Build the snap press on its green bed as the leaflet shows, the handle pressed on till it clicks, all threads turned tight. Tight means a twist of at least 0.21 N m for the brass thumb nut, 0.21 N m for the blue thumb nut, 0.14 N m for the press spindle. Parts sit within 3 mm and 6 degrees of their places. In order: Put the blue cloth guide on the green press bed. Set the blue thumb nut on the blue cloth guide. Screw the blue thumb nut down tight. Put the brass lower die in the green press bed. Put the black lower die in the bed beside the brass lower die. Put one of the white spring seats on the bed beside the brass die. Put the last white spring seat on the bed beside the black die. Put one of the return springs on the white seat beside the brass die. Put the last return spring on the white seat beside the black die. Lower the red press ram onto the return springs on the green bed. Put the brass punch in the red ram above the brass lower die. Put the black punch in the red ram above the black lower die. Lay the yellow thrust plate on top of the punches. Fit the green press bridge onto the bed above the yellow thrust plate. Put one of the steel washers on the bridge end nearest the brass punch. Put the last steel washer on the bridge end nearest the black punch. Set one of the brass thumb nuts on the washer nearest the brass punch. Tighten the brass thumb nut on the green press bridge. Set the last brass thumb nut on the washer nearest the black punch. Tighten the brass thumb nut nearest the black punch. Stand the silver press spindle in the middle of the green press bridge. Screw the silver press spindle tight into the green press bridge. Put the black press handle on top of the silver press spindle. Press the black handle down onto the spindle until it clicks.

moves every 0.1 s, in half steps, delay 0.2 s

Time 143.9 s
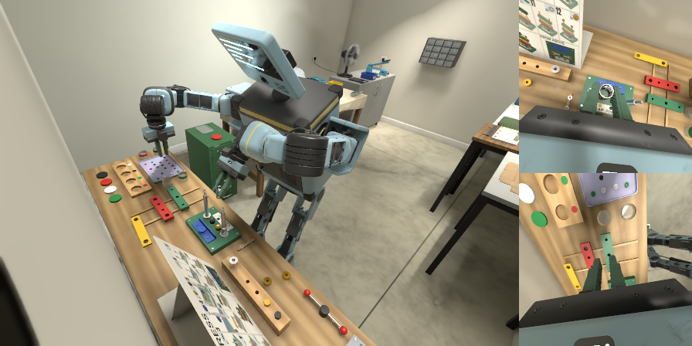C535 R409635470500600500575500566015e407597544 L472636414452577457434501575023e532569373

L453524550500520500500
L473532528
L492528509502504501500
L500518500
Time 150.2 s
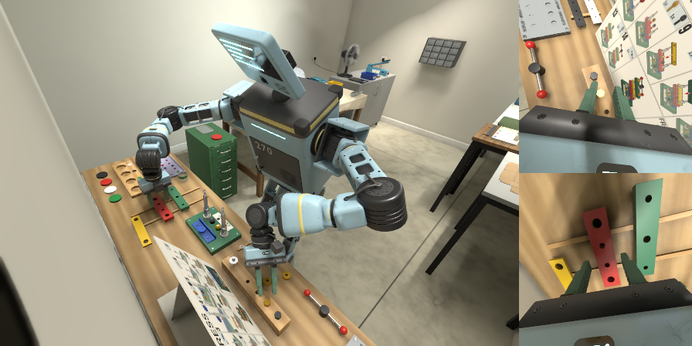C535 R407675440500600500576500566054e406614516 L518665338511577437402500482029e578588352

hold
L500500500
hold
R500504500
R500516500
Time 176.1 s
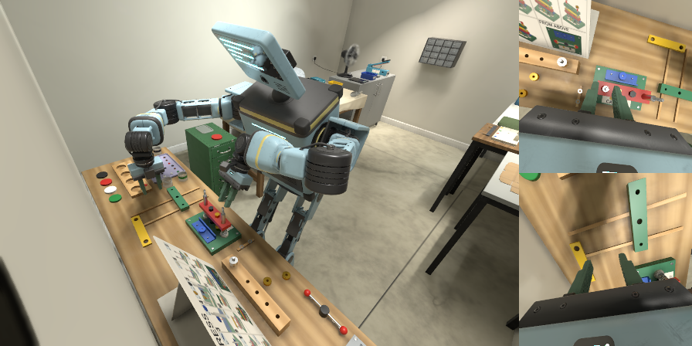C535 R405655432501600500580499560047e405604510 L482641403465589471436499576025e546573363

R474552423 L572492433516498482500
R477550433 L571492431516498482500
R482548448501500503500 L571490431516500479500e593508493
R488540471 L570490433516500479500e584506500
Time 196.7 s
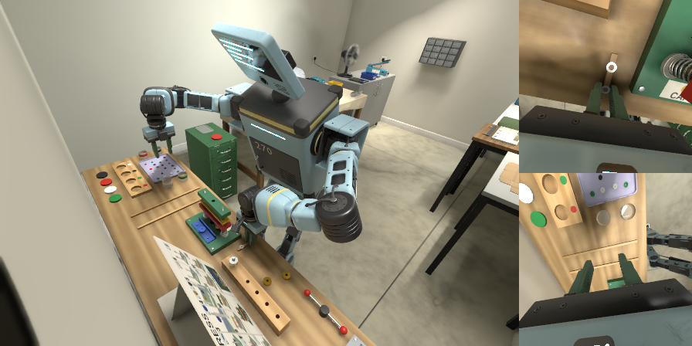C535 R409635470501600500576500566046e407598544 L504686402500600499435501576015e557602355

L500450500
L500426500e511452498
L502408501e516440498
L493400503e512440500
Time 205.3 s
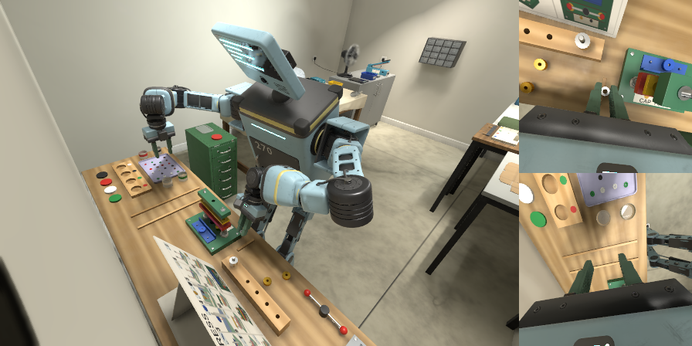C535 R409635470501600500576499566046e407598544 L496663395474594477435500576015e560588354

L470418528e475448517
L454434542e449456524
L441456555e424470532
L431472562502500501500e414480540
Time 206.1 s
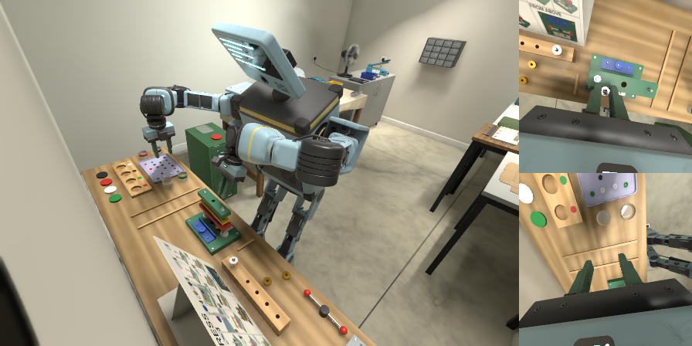C535 R409635470501600500576499566046e407598544 L476639413474594478435500576015e542571366

L436500558
L446504551
L468512531
L488518511
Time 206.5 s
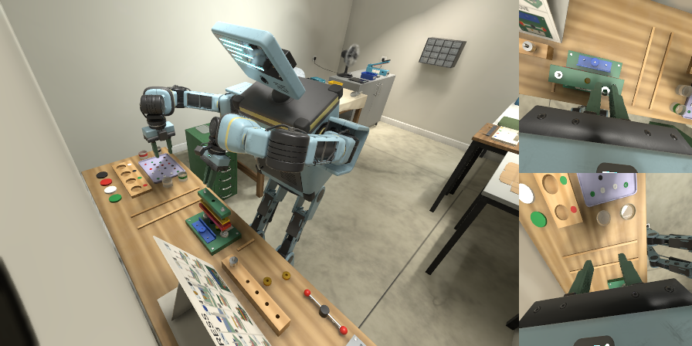C535 R409635470501600500576500566046e407598544 L462638427474594478435500576015e524571378

L497516501
L501508498
L501504498
hold
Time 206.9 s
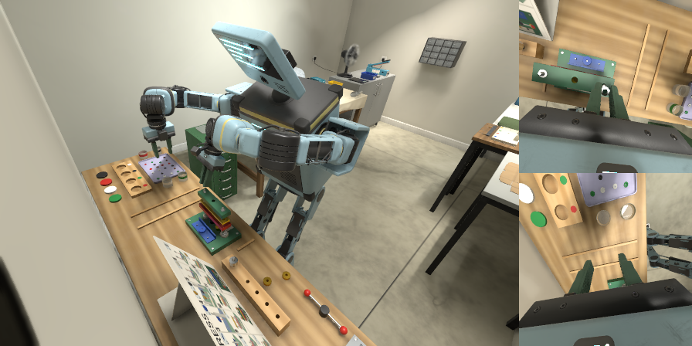C535 R409634470501600500576500566046e407598544 L459641430474594478435500576015e520573383

hold
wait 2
L497514498
L495526497497500501500
L497526498
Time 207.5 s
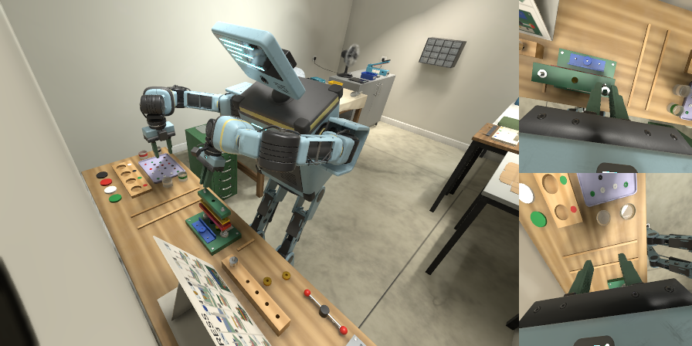C535 R409635470501600500576500566046e407598544 L459642430474594478435500576015e520573382

L498520499
L501516498
L501512498
L500506500
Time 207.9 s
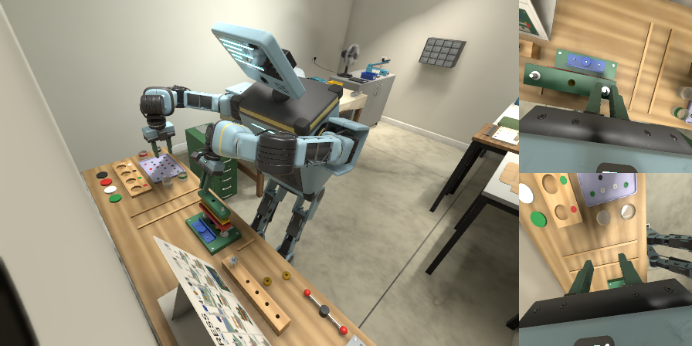C535 R409635470501600500576500566046e407598544 L458647429473594477435500576015e518576383

hold
hold
hold
L500500500500500500510
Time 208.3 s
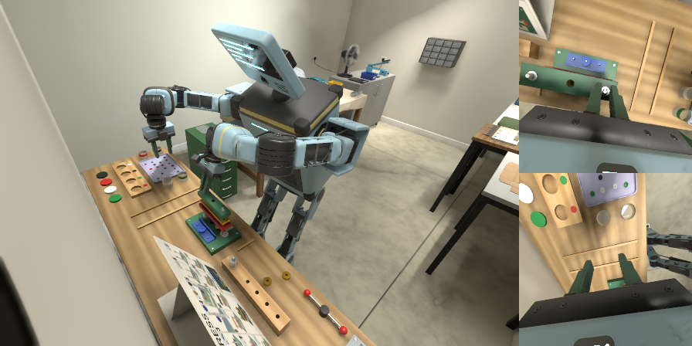C535 R409635470501600500576500566046e407598544 L458649429474594477435500576015e518577383

L500500500500500500507
hold
hold
hold
hold
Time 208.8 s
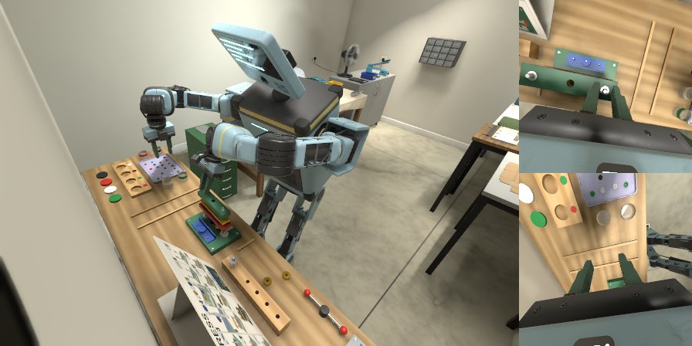C535 R409635470501600500576500566046e407598544 L458649429474594477435500576022e518577383

L501474498
L506448494501496498517
L531444475504478498500e526462486
L558458454506458494500e541468470
L575486439509444494500e549486458
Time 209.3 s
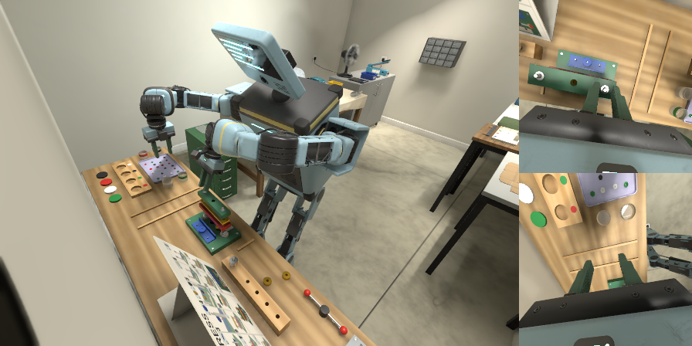C535 R409635470501600500576500566046e407598544 L459643429474594477434501575027e520574382

L581510434509438494500e553500451
L584524433510438495500e560510448
L583522435509438497500e568510446
L583520435511436498500e579510449
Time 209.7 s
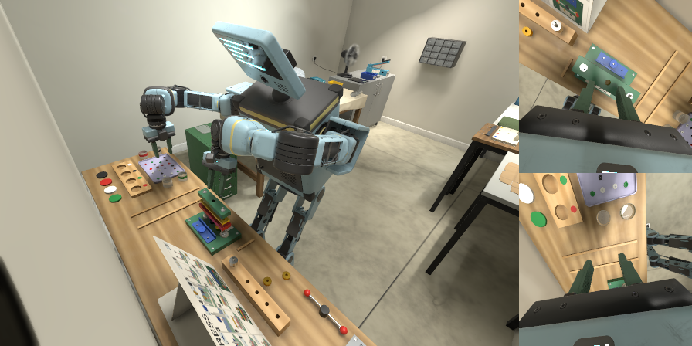C535 R409635470501600500576500566046e407598545 L474639416488596475411500545039e531570373

L583522435510436499500
L583522435510436499500
L582522436512438500500
L581520438511438502500
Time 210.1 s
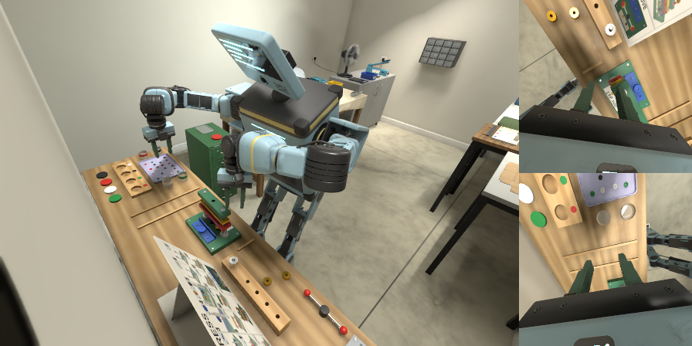C535 R409634470501600500576500566046e407598544 L492644402500598480400500498039e548573362

L581522438509438504500e613520476
L579522437508438505500
L579522434507436507500
L577528436507438507500
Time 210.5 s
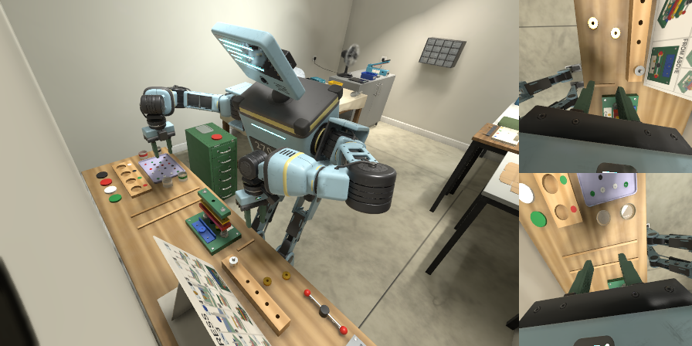C535 R409634470501600500576500566046e407598544 L510649388506599490413500451039e572578354

L573536440506442506500
L563556448504450505500
L550572456503458507500e568534516
L533582471501472506500
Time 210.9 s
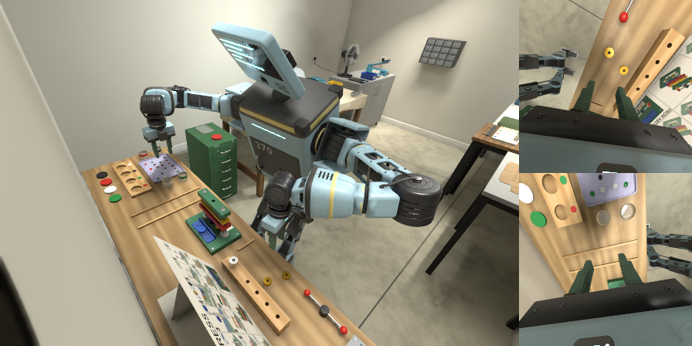C535 R409635470501600500576500566046e407598545 L527655374503600498445500416039e599587355

L518580483499486502500
L507562493500494500500
L501540498
L499518502
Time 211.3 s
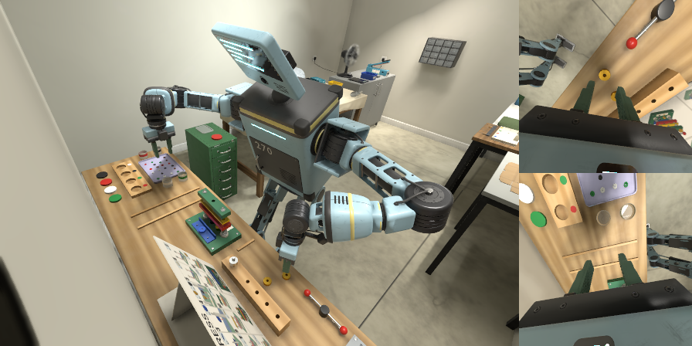C535 R409634470501600500576500566046e407598544 L535672367500600500465500406039e608594357

L500508500
hold
hold
hold
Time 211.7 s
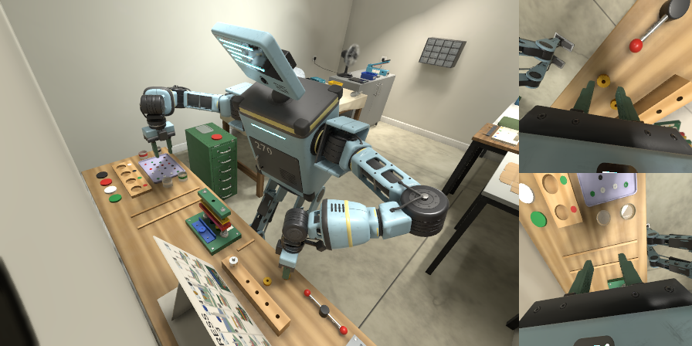C535 R409634470501600500576500566046e407598544 L535678367500600501466501406039e607596356

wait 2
L499514504
L500528507497500501500
L501536506
L502534504
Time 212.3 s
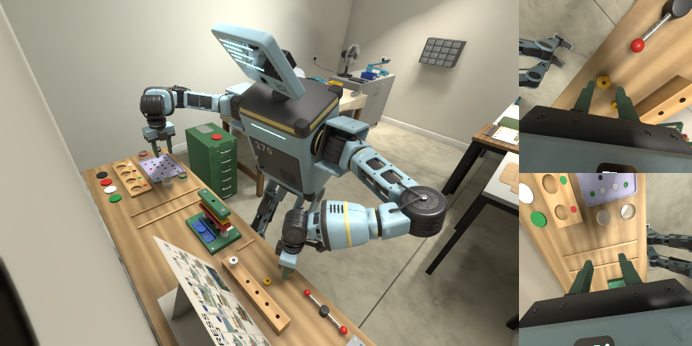C535 R409635470501600500576500566046e407598544 L535680367500600500466500406039e607597356

L502528501
L501518498
L500510500
hold
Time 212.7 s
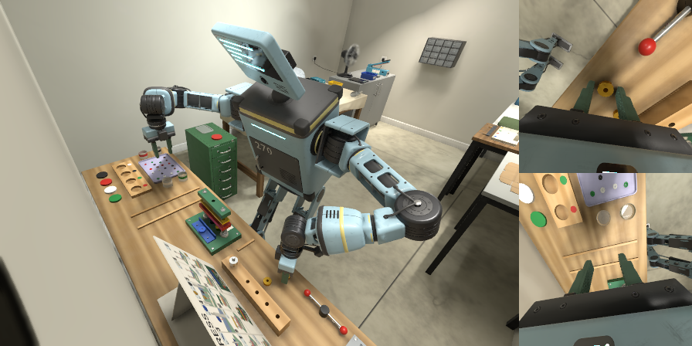C535 R409635470501600500576500566046e407598544 L536687368500600499466499406039e605600356

hold
L500498500500500500483
hold
hold
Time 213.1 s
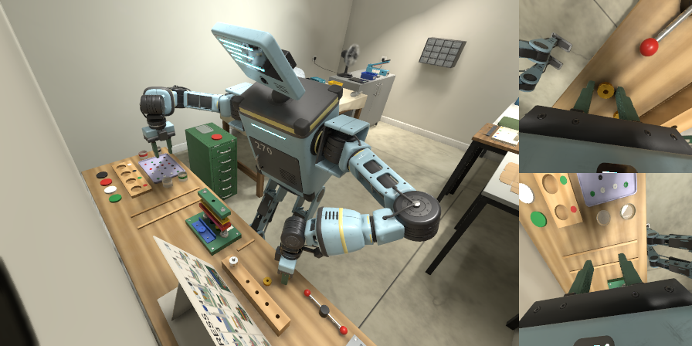C535 R409635470501600500576500566046e407598544 L535687368500600499466499406036e605600356

hold
L500500500
L500500500500500500494
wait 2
L496474502500496500500e500484500
L490448508500488500500
L466436523500460500500
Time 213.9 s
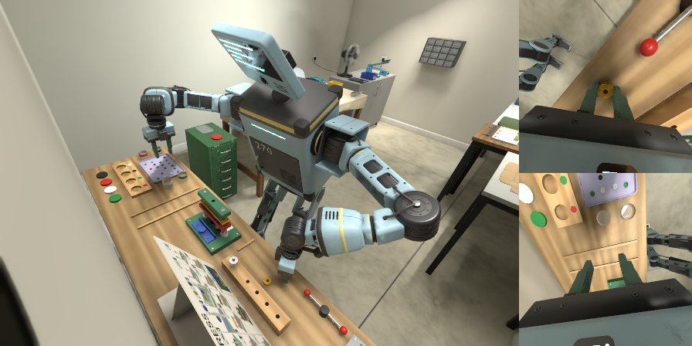C535 R409635470501600500576500566046e407598544 L536687368500600500467500406027e605600356

L442438541500432500500
L427440550500418500500e421474482
L425444554500414500500e412472486
L425444554500412500500e410474492
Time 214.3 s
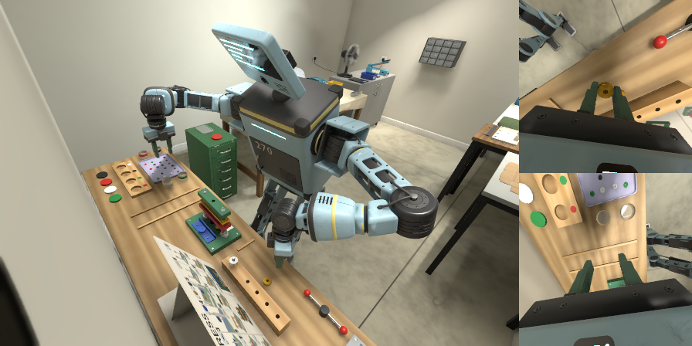C535 R409635470501600500576500566046e407598544 L526673374500600499503499400027e599595354

L425446554501410503500e410472499
L425446554501410503500e411470504
L425446554500412500500e407468511
L426446552500412500500e410466518
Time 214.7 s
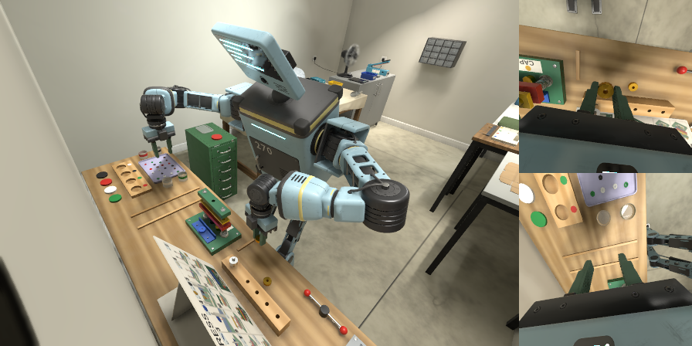C535 R409635470501600500576500566046e407598544 L510661386500600500565500424027e579589352

L426446552499410502500e416466522
L426444552501410503500e418462530
L426446552501412503500
L430450550499418502500
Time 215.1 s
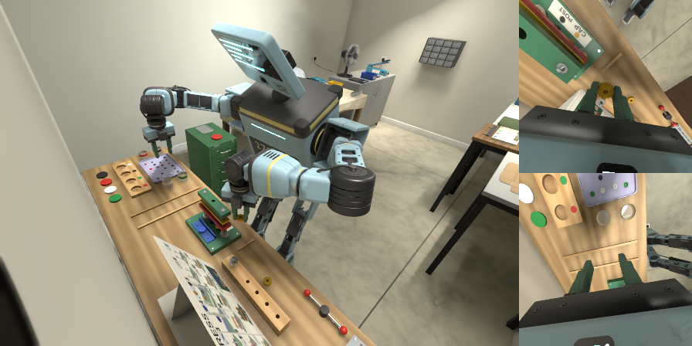C535 R409635470501600500576500566046e407598544 L493649398501600500598499481027e559582356

L440458545500428500500
L462484530502452501500
L482510512502478501500
L494514501
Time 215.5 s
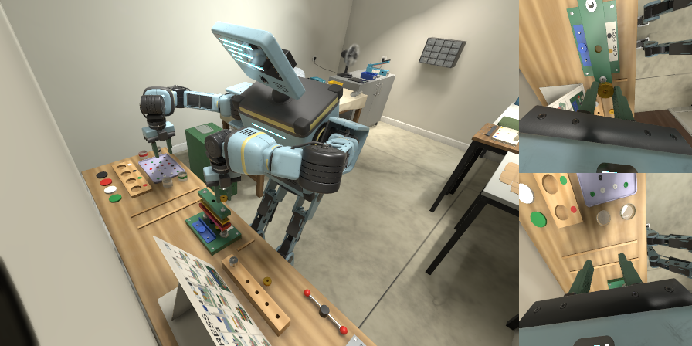C535 R409635470501600500576499566046e407598544 L479639408501600500593499538027e543574364

L500508500
hold
hold
hold
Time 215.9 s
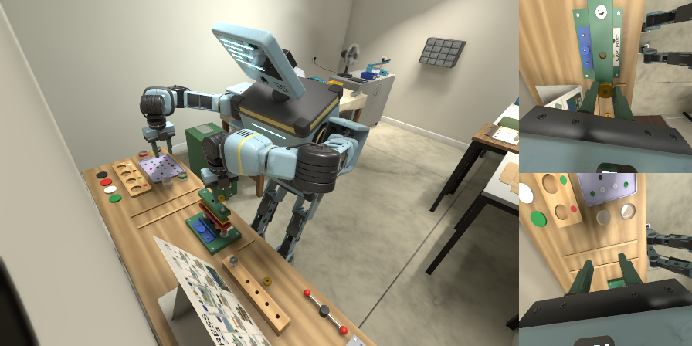C535 R409635470501600500576500566046e407598544 L478641409500600500590499543027e540574365

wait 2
L506506487
L510512478
L508518484
L503522495
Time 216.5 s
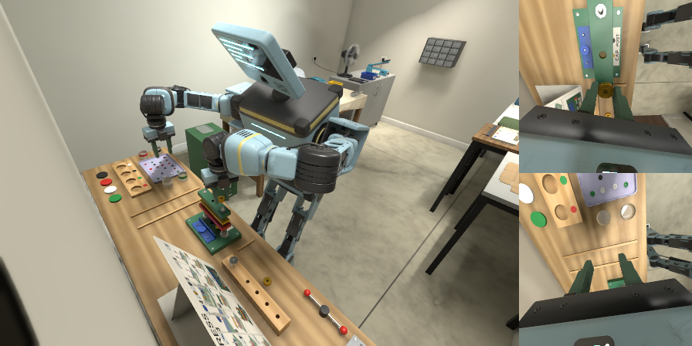C535 R409635470501600500576500566046e407598544 L478642408500600500590499543027e541575365

L499520502
L499514502
L500512500
L500510500
